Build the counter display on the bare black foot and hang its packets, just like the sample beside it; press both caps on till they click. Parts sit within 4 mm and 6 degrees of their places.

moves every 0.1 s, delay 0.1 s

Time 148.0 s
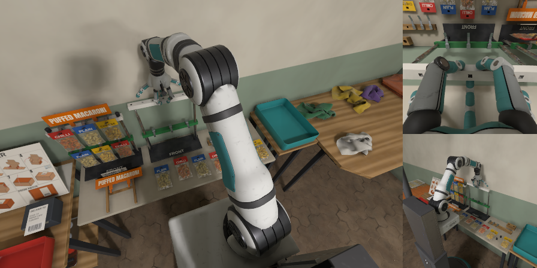C553 R454647415497600507417494555091t500470647i530492646m569595630r493511649l389464630e505555326

hold
hold
hold
hold
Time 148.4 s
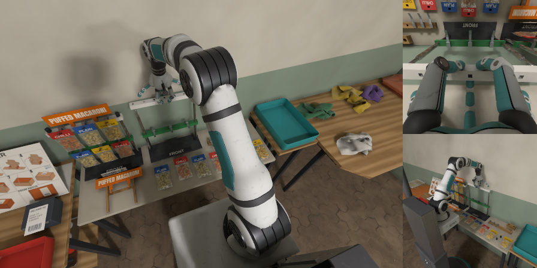C553 R454647417497600508417494555091t500470647i530492647m569595630r493511649l389464630e505556327

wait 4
R501502499500500499500
R501506500500500498500
R501507500500500498500
R501507500500500498500
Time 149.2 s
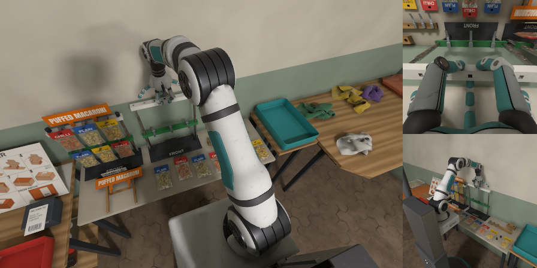C553 R454650417500600508417495555091t500470647i530492646m569595630r493511649l389464630e504557328

R502507499
R502507499
R502503499
hold
